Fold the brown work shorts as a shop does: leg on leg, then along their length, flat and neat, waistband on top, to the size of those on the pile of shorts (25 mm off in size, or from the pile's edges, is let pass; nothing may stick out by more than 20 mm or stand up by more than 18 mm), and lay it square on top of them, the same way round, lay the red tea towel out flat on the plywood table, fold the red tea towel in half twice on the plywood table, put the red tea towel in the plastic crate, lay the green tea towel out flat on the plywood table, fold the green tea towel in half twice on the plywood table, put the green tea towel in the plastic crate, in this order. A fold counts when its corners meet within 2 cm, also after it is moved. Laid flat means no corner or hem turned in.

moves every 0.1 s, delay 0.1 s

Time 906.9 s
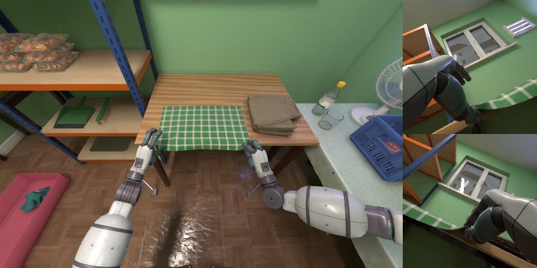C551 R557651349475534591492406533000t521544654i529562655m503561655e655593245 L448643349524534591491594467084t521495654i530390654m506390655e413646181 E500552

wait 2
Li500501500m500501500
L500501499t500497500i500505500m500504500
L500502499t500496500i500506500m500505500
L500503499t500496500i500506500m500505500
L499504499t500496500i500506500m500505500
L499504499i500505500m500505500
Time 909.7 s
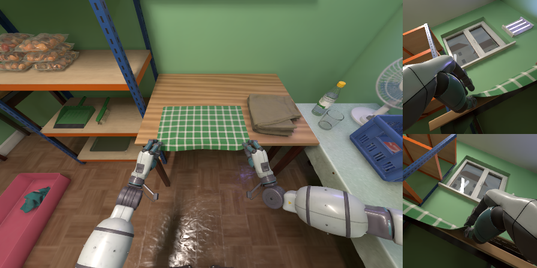C551 R557651349475534591492406533000t521544654i529562655m503561655e655593245 L448650346524534591491594467014t522461654i530426655m506428655e414646179 E500552

L500502500t500494500i500505500m500506500
L499503500t500494500i500505500m500506500
Lt500494500i500505500m500506500
L500502499t500494500i500506500m500505500
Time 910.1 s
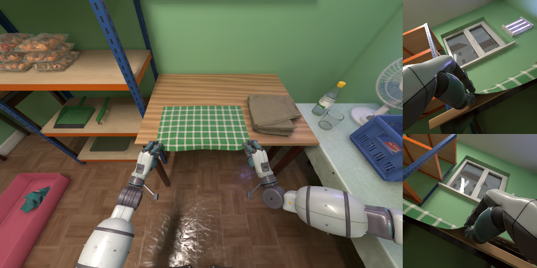C551 R557651349475534591492406533000t521544654i529562655m503561655e655593245 L447651346524534591491594467000t522454654i530432655m506436655e414646179 E500552

Lt500494499i500506499m500503499
Lt500492499i500506499
Lt500489497i500508497m501503498
Lt502476491i499517493m501507496
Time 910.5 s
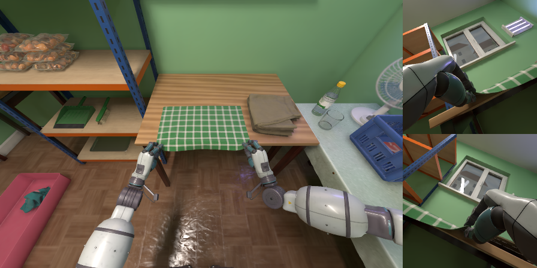C551 R557651349475534591492406533000t521544654i529562655m503561655e655593245 L447651346524534591491594467000t522452655i530434656m505439655e415646179 E500552

Lt504464484i498525489m501512494
Lt504461481i497527487m501512493
hold
hold
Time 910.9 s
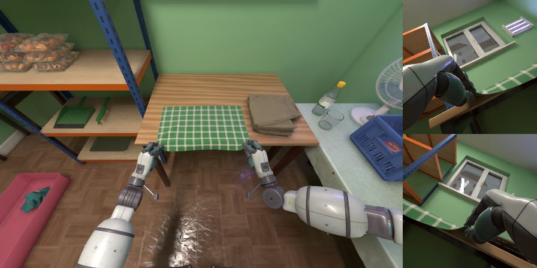C551 R557651349475534591492406533000t521544654i529562655m503561655e655593245 L447651346524534591491594467000t521450654i531435655m505440654e415646179 E500552

hold
R501495502497500500500 L500493501498500500500t505463482
R500488503494500500500 L500486503495499500500
R500479505492500500500t505538483m504488493 L500478505492499501500
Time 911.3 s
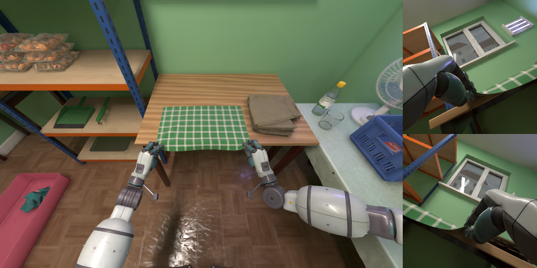C551 R558650350475536590492407535000t521545654i529562655m503560654e655593245 L447650346524536590492593465000t521449654i531435655m506440654e414645179 E500552

R500476506490501499500 L500475506490499501500
R500475508489501499500 L499475508489499500500
R500478509488501500500m500491495 L499478509488499500500
R500481510488501500500 L500481510488499500500
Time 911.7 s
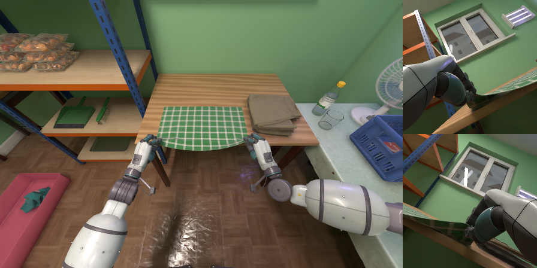C551 R557641352477549584491413548000t521545653i529562655m507558653e659585244 L447641349522549585492587452000t521449654i531435655m506440654e407643181 E500552

R500483511488500499500 L500482512488499500500
R500483512488500499500e506481506 L500484512488499501500
R500484513488501500500e505482508 L500484514489499501500
R499486514488501500500 L499485514489499501500e474492533
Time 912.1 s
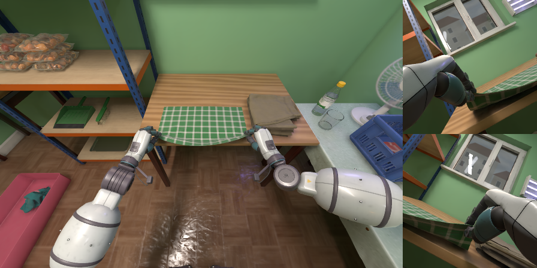C551 R557634357478562575491422562000t521546653i529563655m505556652e662577245 L447634353521562575492578438000t520448653i531436655m506439654e396641190 E500552

R500487515488501500500 L499486515488499500500e475491536
R500488516488501499500 L499488515488499500500e476490538
R500489516488501499500 L500489516488499500500
R500490516488501499500 L500490516488499501500
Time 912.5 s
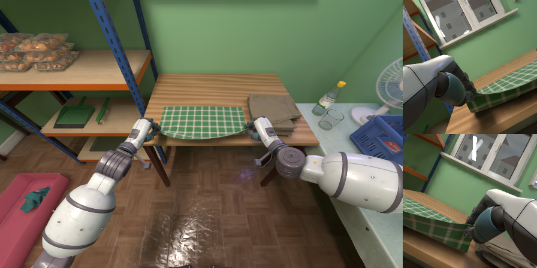C551 R557630362479574564492434574000t521546653i529563655m505556652e663572249 L447630359520574564493567426000t520448653i531436655m506439654e387638203 E500552

R500491515488501500500 L499490516488499501500
R500492515487501499500 L499491516488499501500
R500492515487501499500 L499491516488499501500
R499492516488500499500 L499492516488499501500m501513493
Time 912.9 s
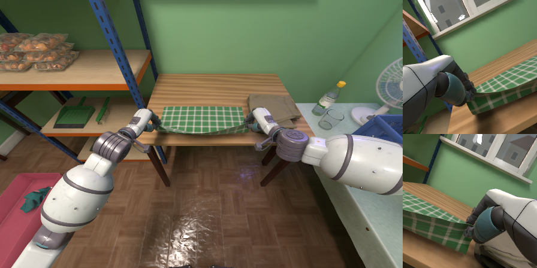C551 R557627368481584551492447585000t521546653i529563655m505556652e662567255 L447626365518584552493553416000t520447653i531436655m506439654e381635220 E500552

R499492516488501499500 L499492516488499501500
R500493517488501499500 L500492517488499501500
R500493517488501499500e494484522 L500493517487499501500
R501495517488501499500e493485522 L499494517487499501500
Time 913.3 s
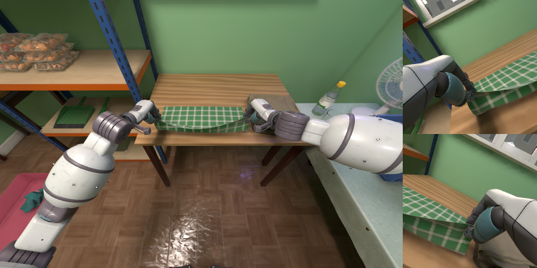C551 R557624374482592536493462592000t521546653i529563655m505556652e661563262 L447624371516592537494538408000t520447653i531436655m503440654e379630236 E500552

R499494517488501499500 L499494517488499501500
R499497517487501499500 L499496518488499501500
R500496518487501499500 L500497518488499501500
R500498518488500499500 L500498519488499501500
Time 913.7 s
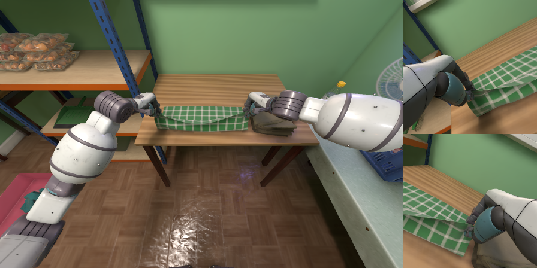C551 R557623381484597520494479598000t521546653i529563655m505556652e657558271 L446623377515597520495521402000t520447653i531436655m503440654e380626252 E500552

R500499518488500499500 L500499518488500501500
R500501518488500498500 L499500518488500501500
R499501519488501498500 L499501519488499501500
R499502519488501499500 L499503519488499501500
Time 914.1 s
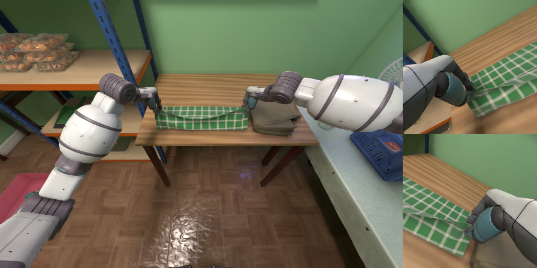C551 R557623387486599503494496600000t521546653i529563655m505556652e652555280 L446622384514599504495505400000t520447652i531436655m503440654e383621266 E500552

R500504519488500499500e483493524 L499503520488500501500
R500505519488500499500e481493525 L499504520489500501500
R500505519488500499500 L500504520489499501500
R500506520488501499500 L499506520488499501500
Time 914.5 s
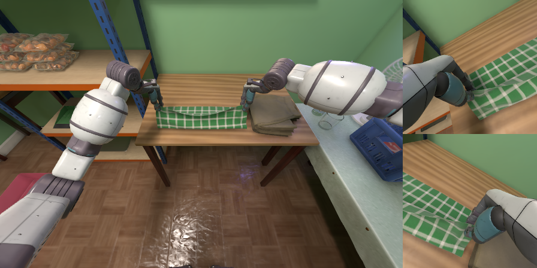C551 R557625394487598486494513599000t521547653i529563655m505556652e645553290 L446624391513598487495488401000t520447652i531436655m503439654e388616279 E500552

R500506521489501498500 L500506520488500501500
R499507521489500498500 L500508521488500501500
R499508521488500498500 L499509522489500502500
R499511522488500498500 L499511522489500502500
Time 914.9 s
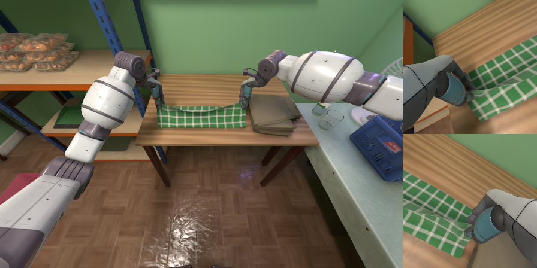C551 R557627402489595470495529595000t521547653i529563655m505556652e635553300 L446627399512595470496470405000t520446652i532436655m503439654e395610291 E500552

R499514523489500498500 L499512522489500502500
R500515521490500498500e466503525 L499514521490500502500
R500514519491500498500e467502523 L500513519491500502500
R500510515493500498500 L500511515493500502500
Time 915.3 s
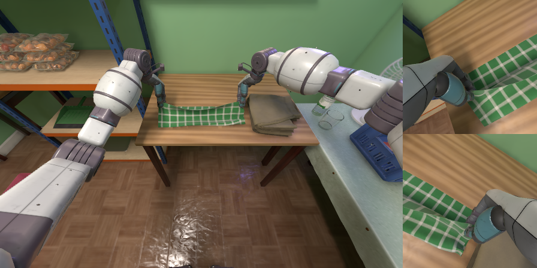C551 R556632410491589455496545589000t521547653i529563655m505556652e621555311 L445632407509589456496456410000t520446652i532436655m503439654e403602302 E500552

R499509510495500499500 L500508511495500501500
R500505505
L500501502
hold
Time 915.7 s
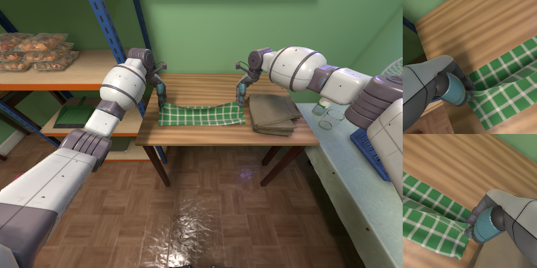C551 R556635413491586450496550586000t521547653i529563655m505556652e612556316 L445635410509586450497450414000t520446652i532436655m503439654e409597308 E500552

R500499500
hold
hold
hold
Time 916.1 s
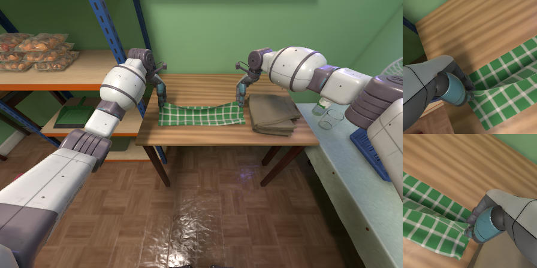C551 R556635413492586450496550587000t521547653i529563655m505556652e612556317 L445635411508586450497450413000t520446652i532436655m503439654e409597308 E500552

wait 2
R501500501498500500500 L499500501498500501500
R501501502497500499500 L499501502497500501500
R502502505496500499500 L498501505496500501500
R502502506495499499500 L498503506495500501500
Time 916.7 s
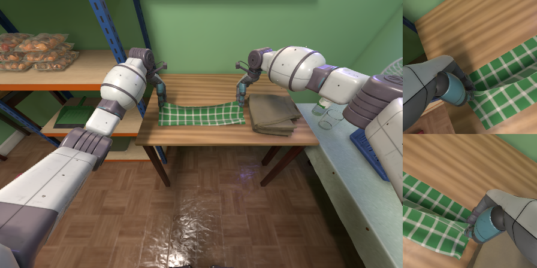C551 R557635414492585448497552586000t521547653i529563655m505556652e611556318 L445635411508585449497449414000t520446652i532436655m503439654e410596309 E500552

R501502506494499499500 L498503507495500501500
R501502505495499498500 L499503506495500501500
R501503505496500498500 L498503505495500501500
R501503505496500499500 L499503505496500501500
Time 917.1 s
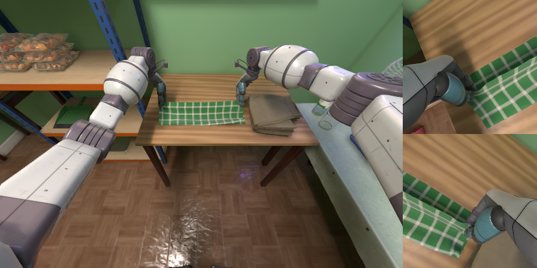C551 R557636416494581442497558582000t521547653i529563655m505556652e603556321 L444636413507582443498443418000t520446652i532435655m503439654e414591314 E500552

R501505505496500499500 L500505506497500502500
R501506505497500499500 L500506506497500502500t506467484
R500506504497499499500 L499506506
R500506503498499499500 L499506504498501501500
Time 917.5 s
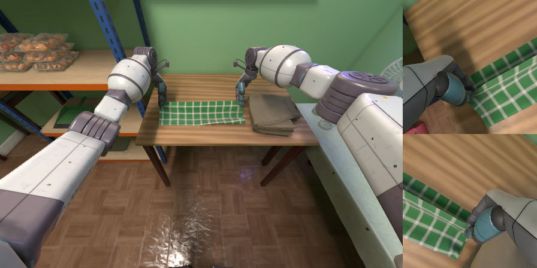C551 R558637418494578438498562578000t521547653i529563655m505556652e596557324 L444638415506578438499438421000t520446652i532436655m503439654e419586318 E500552

R500505503498499499500 L500504503498501500500
R500504503 L500503503
hold
L500501501500500501500
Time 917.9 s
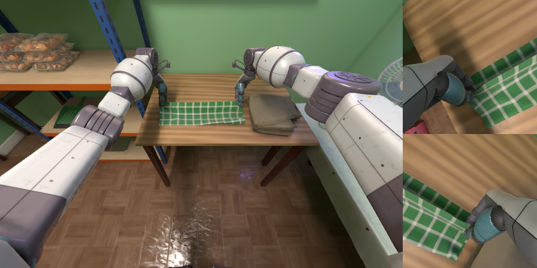C551 R557639419496576436497564577000t521547653i529563655m505556652e590558326 L444639417505576436499436423000t520446652i532435655m503439654e422583320 E500552

hold
hold
hold
L499500500
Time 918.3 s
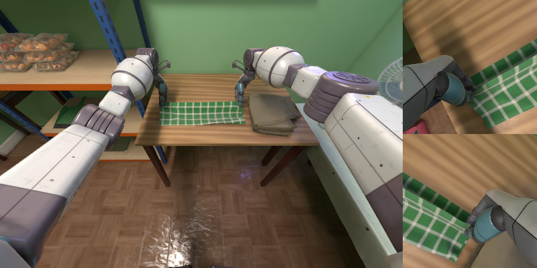C551 R557640419496577436497564577000t521547653i529563655m505556652e589558326 L444640417505577436499436423000t520446652i532435655m503439654e422583320 E500552

hold
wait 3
R500502501 L500503501
R500505502 L501505502501500500500
R500507502501501500500 L502507503
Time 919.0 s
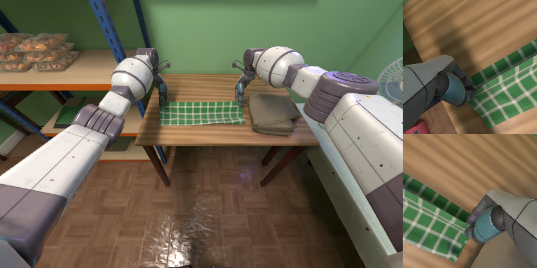C551 R557640419496577436497564577000t521547653i529563655m505556652e589559326 L444640417505577436499436423000t520446652i532435655m503439654e422583320 E500552

R501507502 L501507503502500500500
R501506502502500500500 L502506503
R500507502 L502506502
R500507502502500500500 L502506502501501500500
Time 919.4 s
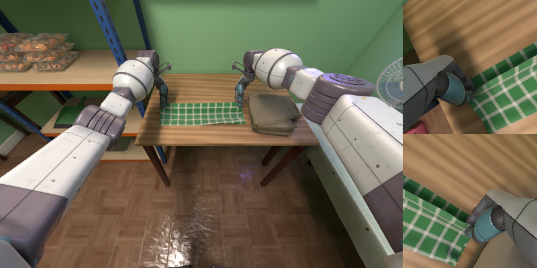C551 R557642420495577437498563578000t521547653i529563655m505556652e588560326 L445643418505578437499437422000t520446652i532436655m503439654e423583320 E500552

R500507502 L501506503
L500504502501500500500
hold
hold
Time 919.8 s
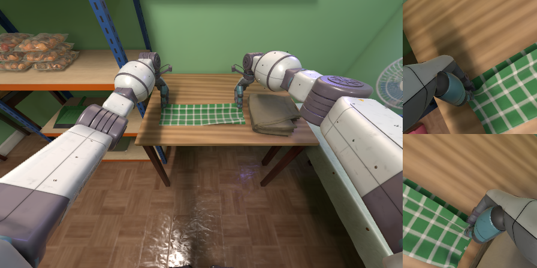C551 R557645421495578438498562579000t521547653i529563655m505556652e588561326 L445645419505578438499438421000t520446652i532436655m503439654e424583320 E500552

R500500500
hold
hold
hold
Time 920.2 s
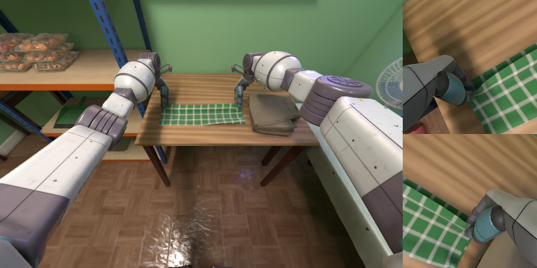C551 R558645421495579438498562579000t521547653i529563655m505556652e588561326 L445645419505579438499438421000t520446652i532436655m503439654e424584320 E500552

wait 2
R500499499 L500500499i497526488
R500499498t503526489i499482492m502499498 L500499498t505477489i497518491m503506495
R500499497t501507497i500500498m501511501 L500499496t503498497i499497499m502494498
R500498496t501492500i502514500m500516501 L500498496t502515501i500489499m501485500
